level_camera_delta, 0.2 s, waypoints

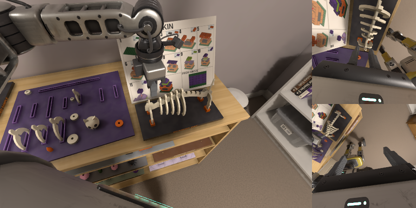R 319 -50 119, 0 100 0, 96 0 -29, 110. L -13 328 308, 1 100 1, 30 0 -95, 28. Base. Head 17 53. Camera 502, 0 80 60, 100 0 0

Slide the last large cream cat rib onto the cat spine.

R500499501500500500500 L400500480499501501500 B500500500 E497497
